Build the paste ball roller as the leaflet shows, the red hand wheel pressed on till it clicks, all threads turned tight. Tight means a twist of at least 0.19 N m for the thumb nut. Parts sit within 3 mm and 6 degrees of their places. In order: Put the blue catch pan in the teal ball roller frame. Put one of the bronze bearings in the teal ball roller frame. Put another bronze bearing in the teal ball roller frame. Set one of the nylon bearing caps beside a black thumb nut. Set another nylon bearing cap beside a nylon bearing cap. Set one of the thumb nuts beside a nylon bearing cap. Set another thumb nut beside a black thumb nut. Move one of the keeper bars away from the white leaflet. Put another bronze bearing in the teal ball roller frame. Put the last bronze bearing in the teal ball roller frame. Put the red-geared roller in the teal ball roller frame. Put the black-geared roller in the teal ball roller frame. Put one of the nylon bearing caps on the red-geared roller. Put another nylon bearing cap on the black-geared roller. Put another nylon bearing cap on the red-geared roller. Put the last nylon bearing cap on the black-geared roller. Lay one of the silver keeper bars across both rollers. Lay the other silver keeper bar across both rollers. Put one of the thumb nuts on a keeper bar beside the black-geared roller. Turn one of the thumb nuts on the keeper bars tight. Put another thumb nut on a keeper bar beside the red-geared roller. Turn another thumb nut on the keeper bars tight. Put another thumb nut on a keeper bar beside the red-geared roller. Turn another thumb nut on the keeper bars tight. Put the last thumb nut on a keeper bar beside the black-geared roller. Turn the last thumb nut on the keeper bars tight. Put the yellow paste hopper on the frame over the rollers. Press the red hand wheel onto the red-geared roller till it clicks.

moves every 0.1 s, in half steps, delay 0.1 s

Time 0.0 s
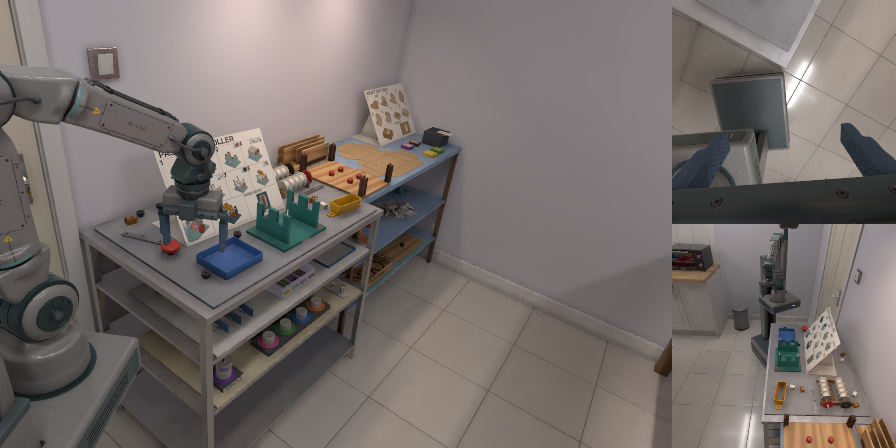C528 R442640461500600500600500496110e385548403

hold
E505501
E520503
E542507
E568511
E593515
E617518
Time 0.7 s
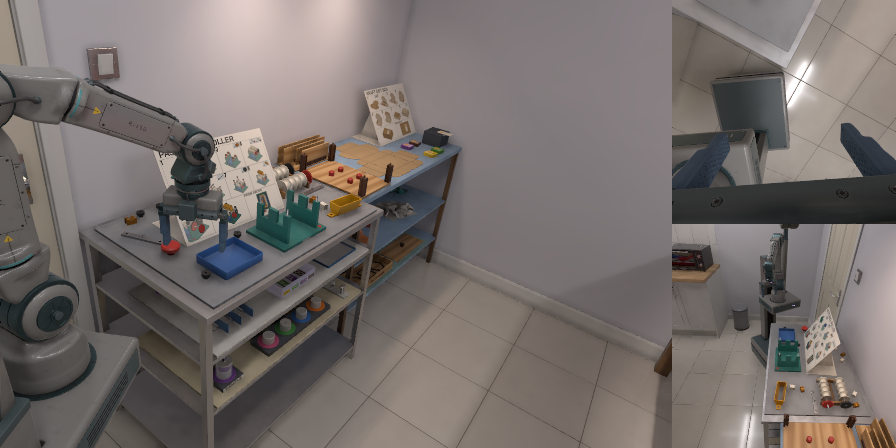C528 R442640461500600500600500496110e385548403

E638522
E656525
E671527
E681528
E686529
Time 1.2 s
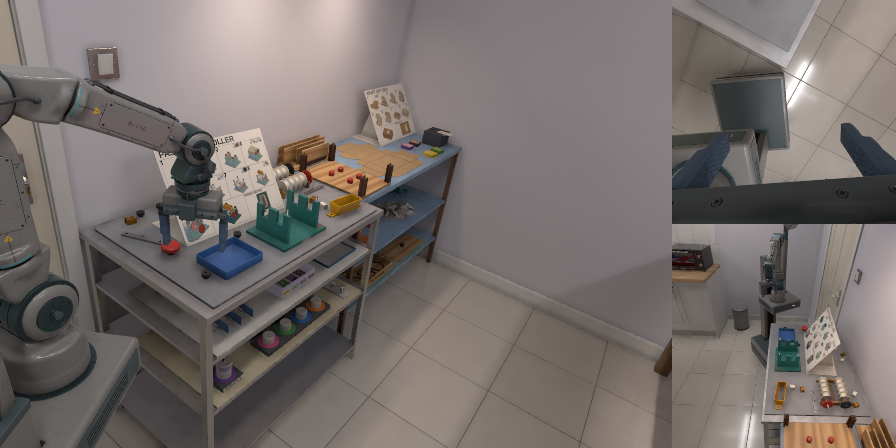C528 R442640461500600500600500496110e385548403

E687529
E683529
E675528
E663526
E646523
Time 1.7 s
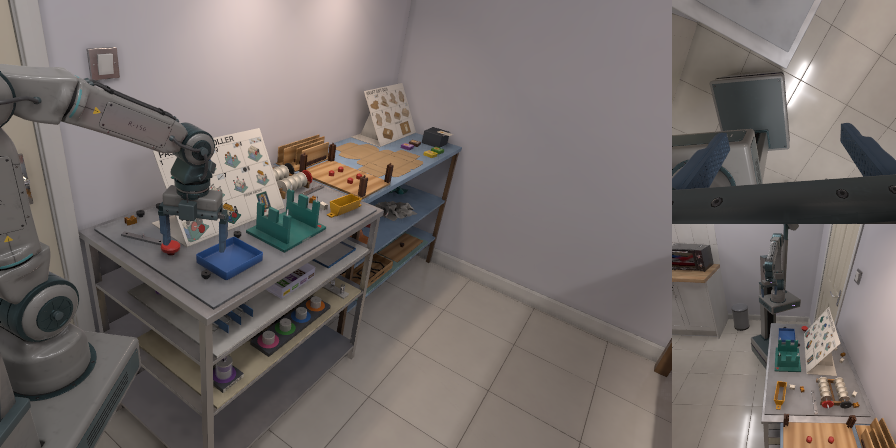C528 R442640461500600500600500496110e385548403

E626520
E602516
E577512
E549508
hold
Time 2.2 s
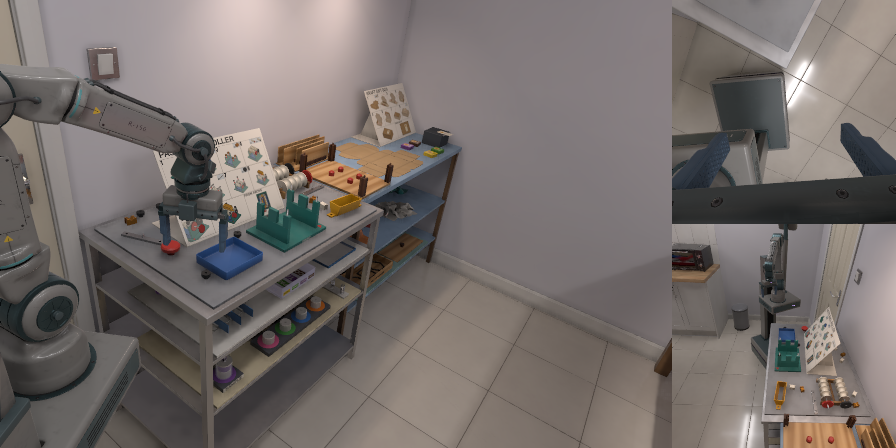C528 R442640461500600500600500496110e385548403

hold
hold
hold
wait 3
E495499
E481497
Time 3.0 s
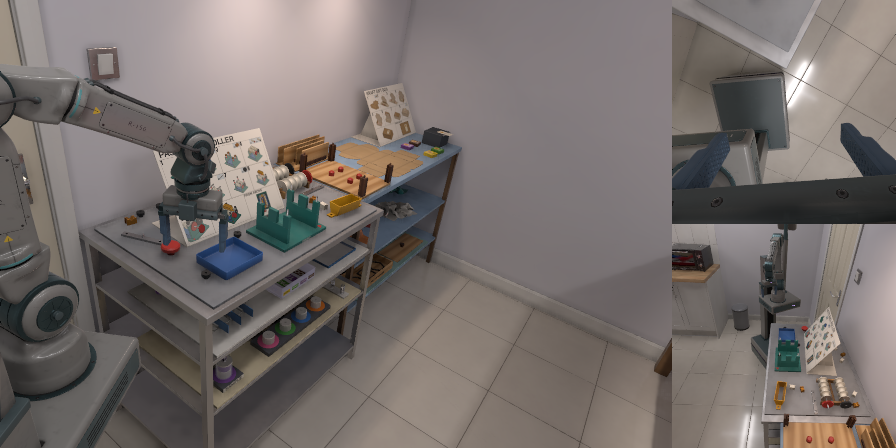C528 R442640461500600500600500496110e385548403

E459493
E433489
E406485
E382482
E361478
